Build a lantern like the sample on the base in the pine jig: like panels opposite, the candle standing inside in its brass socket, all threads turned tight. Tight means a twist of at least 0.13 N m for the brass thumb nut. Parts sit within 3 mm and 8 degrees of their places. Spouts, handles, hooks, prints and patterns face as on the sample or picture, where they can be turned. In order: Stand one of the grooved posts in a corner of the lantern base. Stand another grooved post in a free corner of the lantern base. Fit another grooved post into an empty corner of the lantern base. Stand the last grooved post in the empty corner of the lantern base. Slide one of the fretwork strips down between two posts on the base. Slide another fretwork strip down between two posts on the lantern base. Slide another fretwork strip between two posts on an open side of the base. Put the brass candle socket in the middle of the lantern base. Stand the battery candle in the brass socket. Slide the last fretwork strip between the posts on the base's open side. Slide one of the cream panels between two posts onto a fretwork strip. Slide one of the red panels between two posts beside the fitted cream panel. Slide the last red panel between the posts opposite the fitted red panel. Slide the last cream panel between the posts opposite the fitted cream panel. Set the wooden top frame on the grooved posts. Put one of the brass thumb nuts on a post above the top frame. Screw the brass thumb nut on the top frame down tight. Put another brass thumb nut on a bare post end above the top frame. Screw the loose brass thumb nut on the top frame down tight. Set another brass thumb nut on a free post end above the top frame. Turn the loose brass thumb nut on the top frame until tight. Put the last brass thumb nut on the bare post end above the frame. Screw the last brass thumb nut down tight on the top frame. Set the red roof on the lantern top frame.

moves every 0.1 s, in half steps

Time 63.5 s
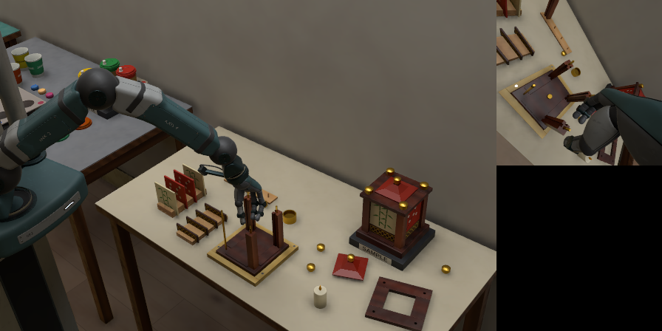C536 R482790587497590457564535568035t515522625i524572626m507572625e401676575

R471486575507498497500
R464500592509498495500m500501500
R463506600509498495500
R463508602511498495500
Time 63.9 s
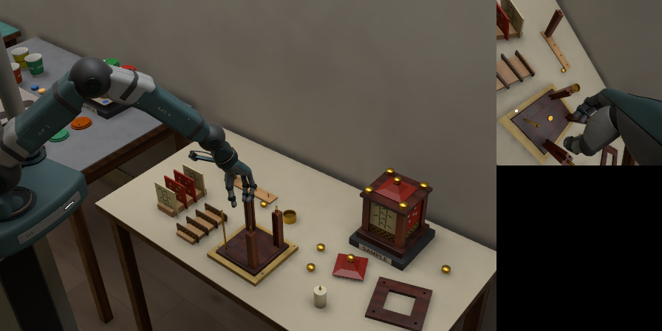C536 R477788602500592461564530570036t515521625i524573626m507573625e397672583

R465508602511498495500
R469506605511498495500
R471508605510498497500
R475508605512500498500
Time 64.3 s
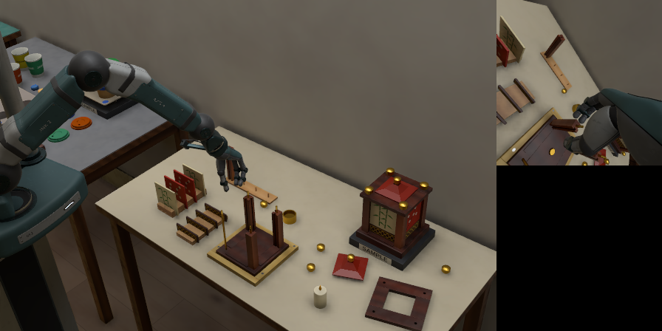C536 R470790626503595469564522574037t515521625i524573626m507573625e394673592

R477508606512500498500
R479508606512500498500
R483508607512500498500
R486508607512500498500
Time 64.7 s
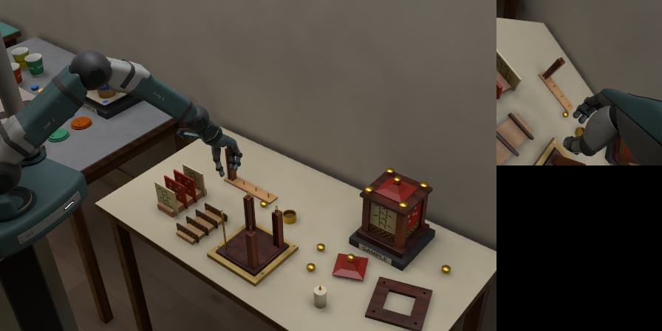C536 R466792649505597477564515575037t515521625i524573626m507573625e392678601

R488508607512502498500
R491506606514502500500
R495506606514502500500
R497508605514502500500
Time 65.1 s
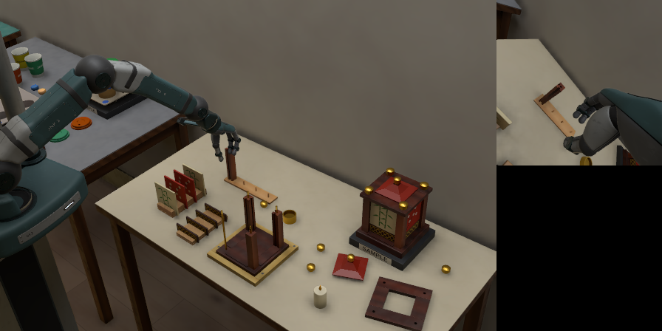C536 R465793669505599485565509575037t515521625i524573626m507573625e391686610

R499508605514504500500
R501508601514504502500
R502512585512504502500
R501520563510502499500
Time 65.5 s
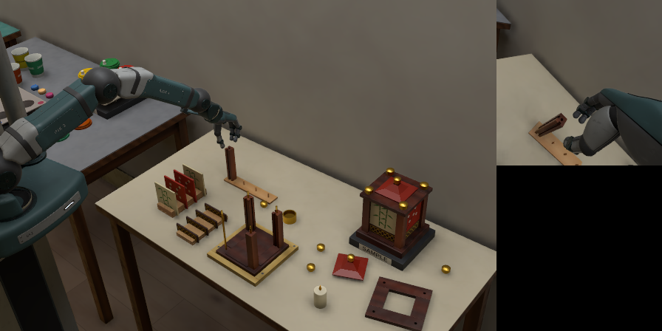C536 R465795690503600494567502574037t515521625i524573626m507573625e391699618

R499524534
R498522514
R499514504
R500506500
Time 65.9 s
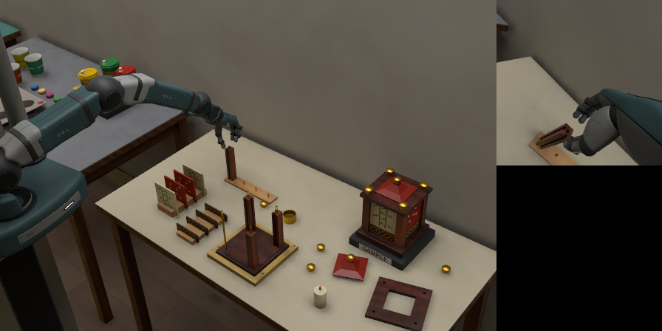C536 R465800697503600497567500574037t515521625i524573626m507573625e391705621

hold
hold
hold
R500512500
R500526500
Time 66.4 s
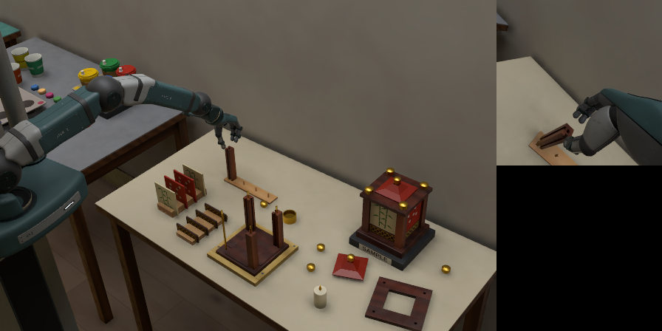C536 R465800697504600497567500574037t515521625i524573626m507573625e391706621

R500538500
R500542498
R500534498
R500522500
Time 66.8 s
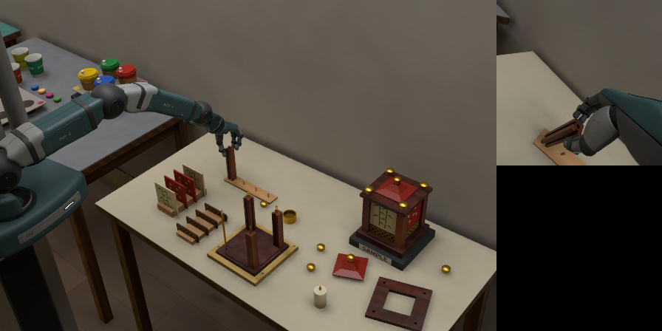C536 R465809697504600497567500574037t515521625i524573626m507573625e392712621

R500510500
hold
hold
Rt500507500i500493500m500494500
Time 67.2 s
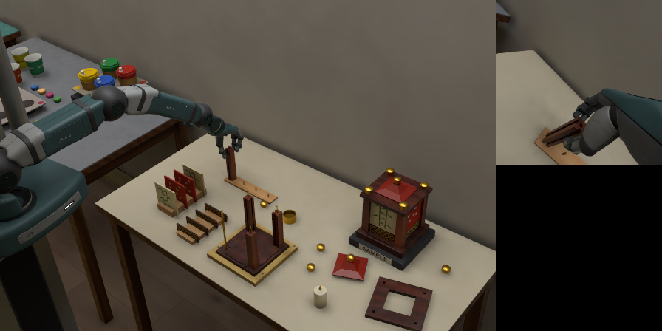C536 R465811697504600497567500574037t515521625i524573626m507573625e392713621

Rt500512500i500488500m500488500
Rt500503500i500496500m500497500
Rt500504499i500498499m500498499
Rt500504499i500499499m500500499
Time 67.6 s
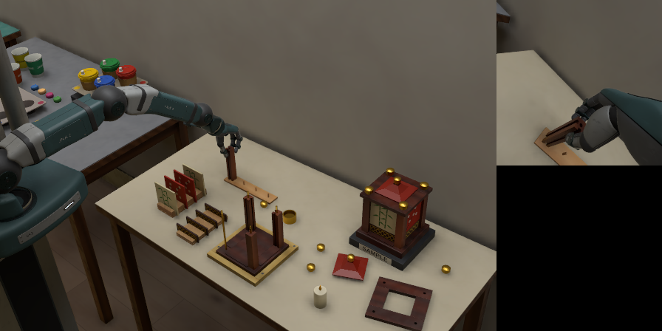C536 R465811697504600497567500574021t515529624i524565625m507566625e392713621

Rm500498500
Ri500498500
hold
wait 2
R500482500
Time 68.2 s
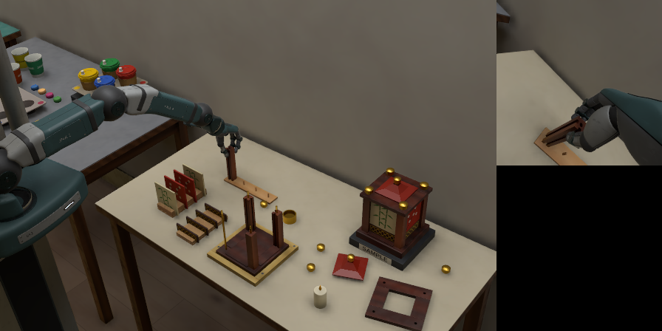C536 R465810697504600497567500574020t515530624i524565625m507565625e392713621

R498462498
R499448494500502500500
R498446486
R500450462500504502500
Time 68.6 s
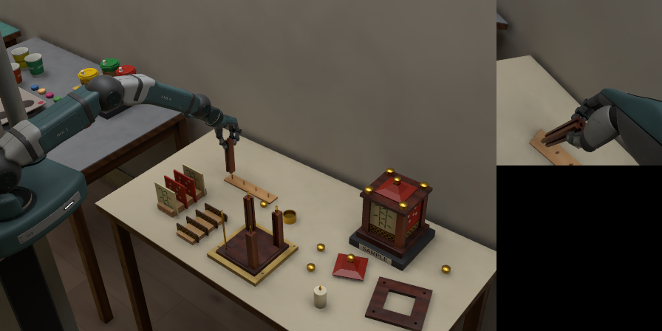C536 R465800695504600497568499573020t515530624i524565625m507565625e391705620

R500456433500508502500
R498460413500510500500
R498460403500510500500
R498460403498512500500
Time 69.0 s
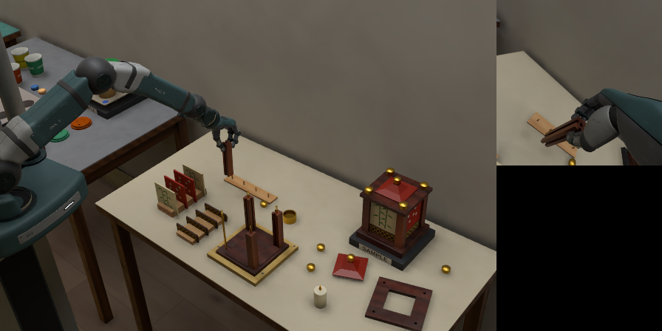C536 R465791677504600497573499568020t515530624i524565625m507565625e390687612

R498458401498512502500
R499458399498514502500
R499460399500514500500
R501460399500514500500
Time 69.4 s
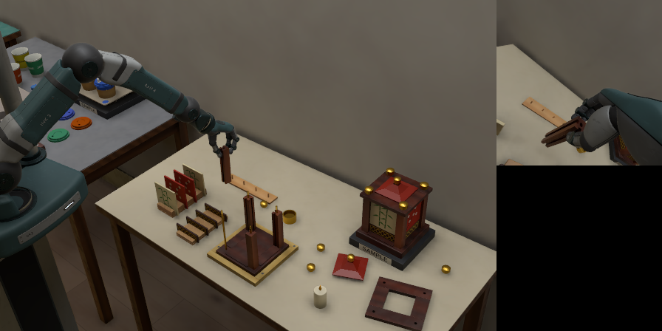C536 R464783656503600497580499560020t515530624i524565625m507565625e388673602

R501460399498514502500
R501460399498514502500
R501460399500516500500
R501458397500516500500
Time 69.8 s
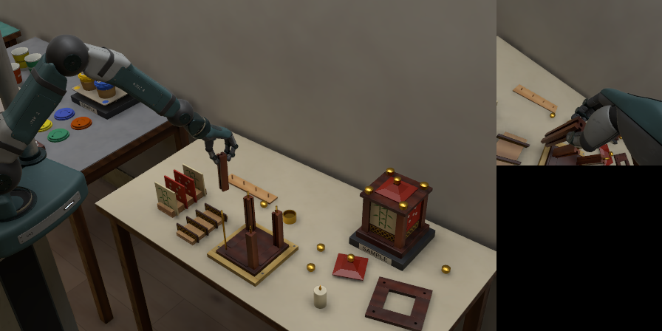C536 R463774635503600497586499551020t515530624i524565625m507565625e383662591

R501458397498516502500
R501460399498516502500
R500462401500518502500m500498499
R500462403500518500500
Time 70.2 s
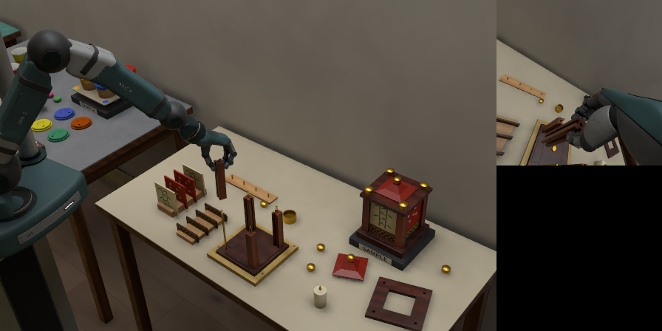C536 R463766615502600496592500540019t515530624i524565625m507565625e377654580

R499468411500516500500
R500488433498512500500
R502508458498508502500
R503514480
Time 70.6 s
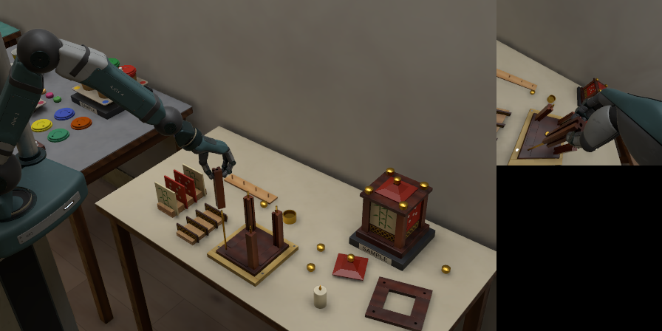C536 R462764603502600496594500533019t515530624i524564625m507565625e374651575

R501514492
hold
hold
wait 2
R500500500
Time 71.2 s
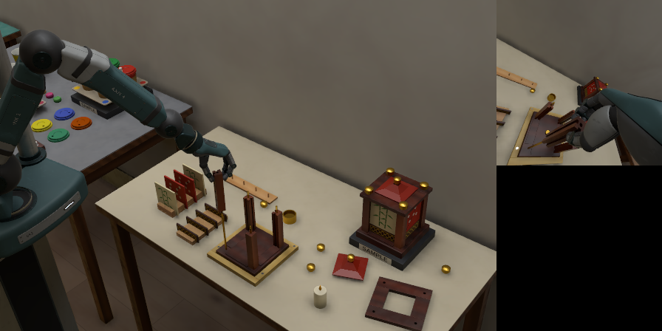C536 R463766602501600496595500532019t515530624i524564625m507565625e375651575

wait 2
R500504500500500498500
R500506498503502496500
R500508498
R500508498
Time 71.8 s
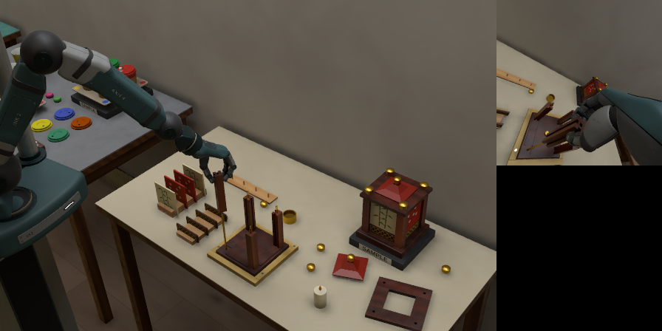C536 R463767602503600497595498532019t515530624i524564625m507565625e376652575

R498510500
R498512500
hold
R500506500
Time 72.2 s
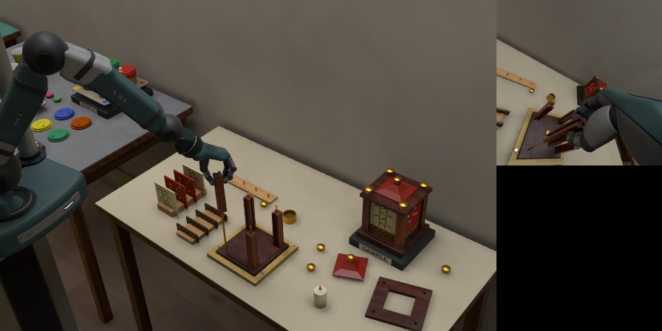C536 R463768602503600497595498532019t515530624i524564625m507565625e377652575

hold
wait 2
R500498498
R500492498t502503500i499498500
hold
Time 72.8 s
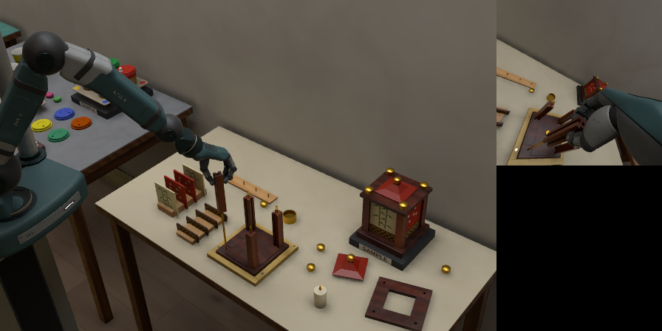C536 R463768602503600497595498532019t515530624i524564625m507565625e376652575

hold
R498498500
hold
Rt499503499i500498499
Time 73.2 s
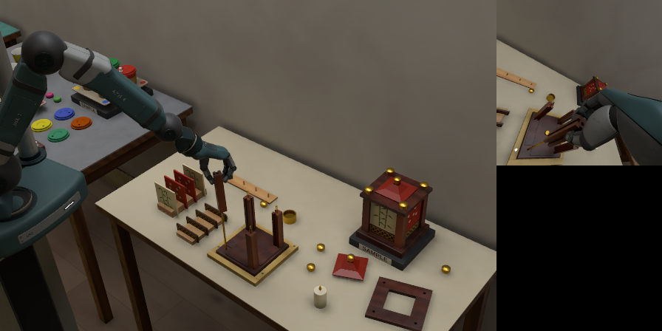C536 R463768602503600497595498532019t517530625i523564626m507564625e376652575

R500500500
hold
hold
R500500500502502502500
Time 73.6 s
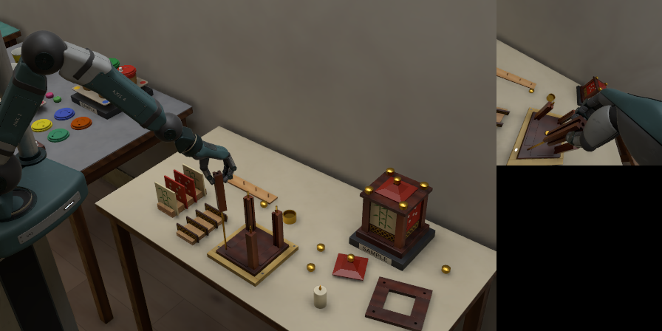C536 R463768602503600497595498532019t515530625i524564625m507564625e376652575

R500502498503506505500
R500504498501504504500
R502506498
R500510500
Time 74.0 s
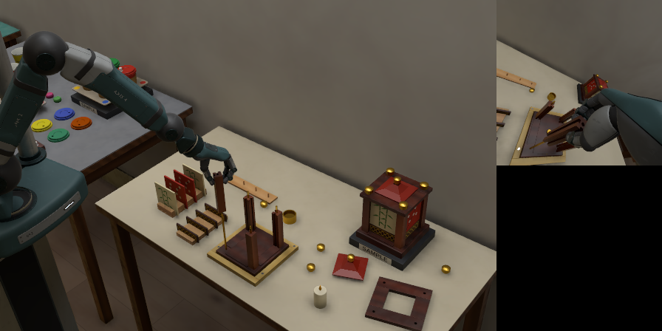C536 R463768602500600498596500529019t515530625i524564625m507564625e377652575

R500512500
R500512500
R500508500
hold
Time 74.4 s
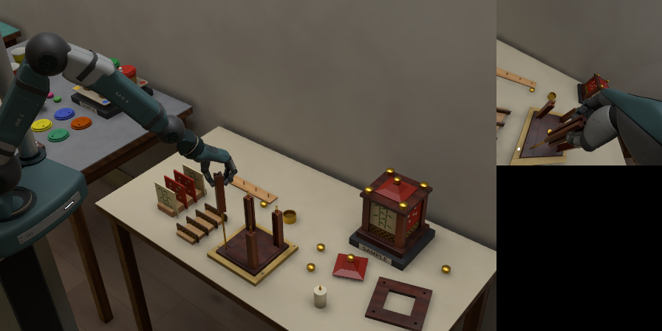C536 R463770602500600498596500529019t515530624i524564625m507564625e378653575

hold
hold
R500494500
R500490500
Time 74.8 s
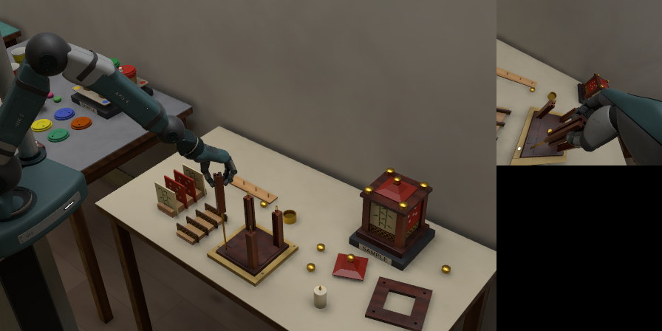C536 R463770602500600498596500529019t515530624i524564625m507564625e378653575

R500488500
R500490500
hold
hold
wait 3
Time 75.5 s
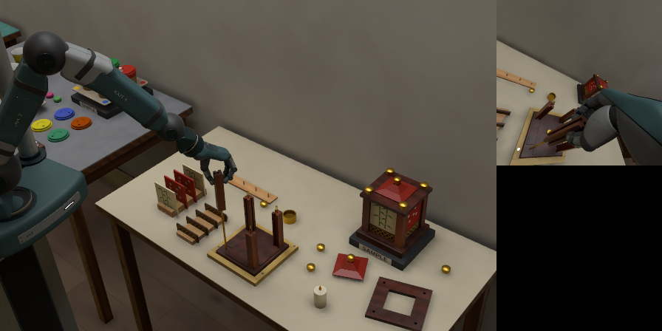C536 R463768602500600498596500529019t515530624i524564625m507564625e377652575

R498502500498498498500
R498504500496494497500
R498504500496494497500
R500504500
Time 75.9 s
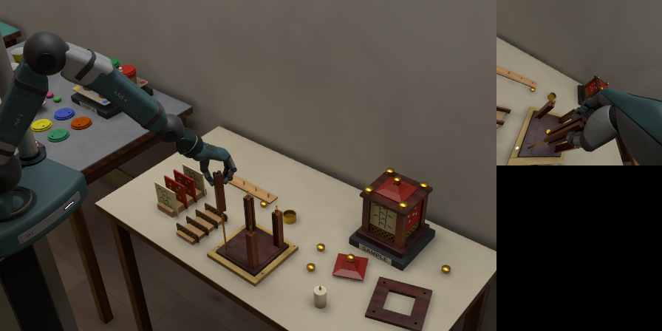C536 R463769602502600496595499532019t515530624i524564625m507564625e377652575

R498506500
R498508500
R500510500
R500510500
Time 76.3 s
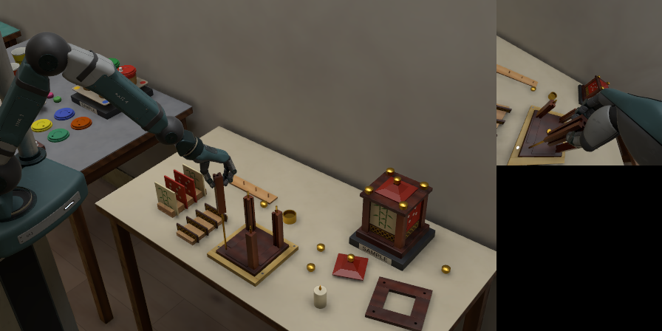C536 R463771602502600496595500532019t515530624i524564625m507564625e378653575

R500506500
hold
hold
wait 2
R493502503500498500500
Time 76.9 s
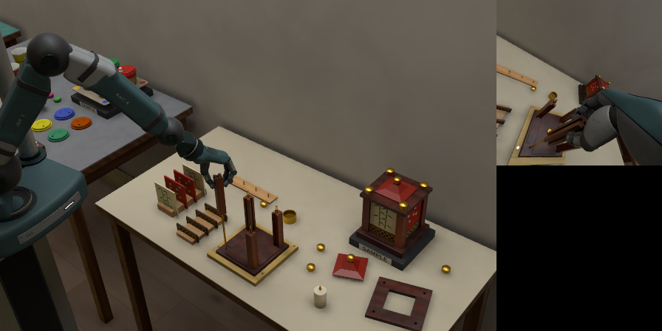C536 R463771602502600496595499532019t515530624i524564625m507564625e378653575

R489506505
R492512503
R498514502
R502516500
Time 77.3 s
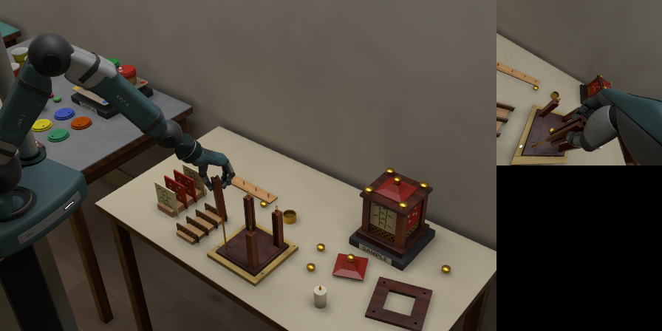C536 R461774603502600496594499533019t515530624i524564625m507564625e379654576

R504516499
R503512496
hold
hold
hold
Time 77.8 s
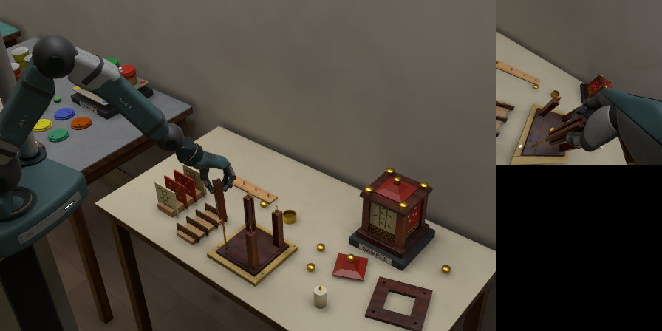C536 R462776602502600496594499533019t515530624i524564625m507564625e381655576

R502522498502504500500
R505546497506510501500
R507554497516522504500
R503546496521532507500
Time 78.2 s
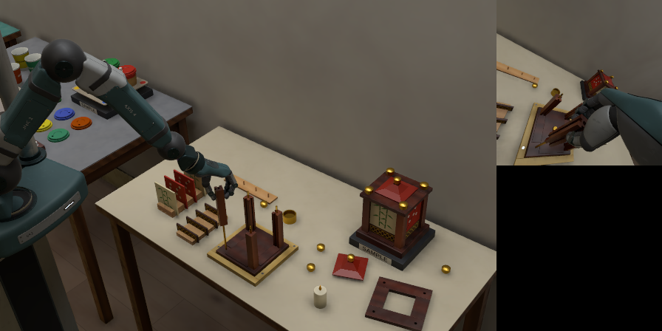C536 R463783602501600501597499525019t515530624i524564625m507564625e386659577

R501536494521532509500
R501530496519530509500
R501534496521534511500
R501542494524540514500
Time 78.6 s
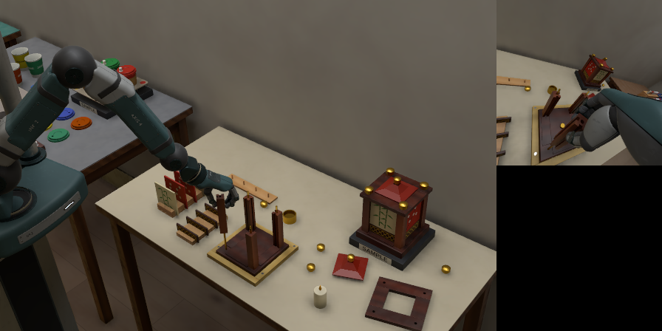C536 R463791602495598517600504502019t515530624i524564625m507564625e391664577

R501548494526546518500
R501550494525548520500
R501548494523548522500i500499500m499500500
R501546494521546521500
